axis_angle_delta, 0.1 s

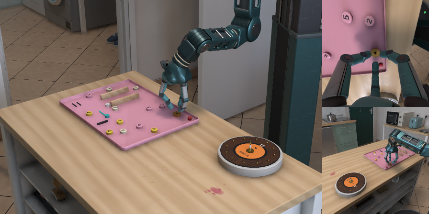R 354 141 44, 0 0 -100, -98 19 0, 25, tips 0 -20 153, 18 11 153, -19 11 153. Base. Camera 684 1746 860, -15 -88 -45, -98 18 -2

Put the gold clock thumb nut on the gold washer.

position: 0.0 0.0 -0.3; gripper: 2.4; thumb: 0.0 0.0 0.0; index: -0.1 -0.1 0.0; middle: 0.1 -0.1 0.0
base: 0.0 0.0 0.0
